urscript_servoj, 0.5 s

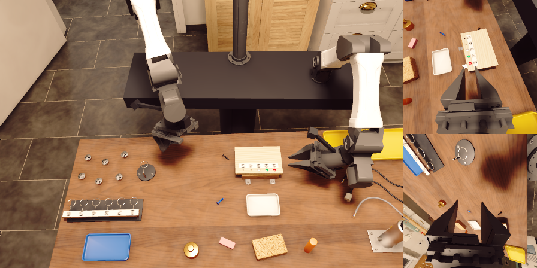R joints 19 5 111 41 94 -45, 410 -221 138, 39 7 -92, -83 46 -32, 51. L joints -1 38 88 63 45 80, 446 157 113, -9 -71 -70, -99 10 3, 23. Camera 937 -18 1008, -54 -10 -83, -6 100 -7
servoj([0.3388, 0.0836, 1.9295, 0.7216, 1.6355, -0.7837]) # right
rq_move(81) # right
servoj([-0.0213, 0.6576, 1.5415, 1.0935, 0.7867, 1.3953]) # left
rq_move(178) # left

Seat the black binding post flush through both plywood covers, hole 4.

servoj([0.5226, 0.1425, 2.0919, 0.4098, 1.5365, -0.4840]) # right
rq_move(186) # right
servoj([-0.2736, 0.5247, 1.6415, 1.0823, 0.7867, 1.4004]) # left
rq_move(1) # left
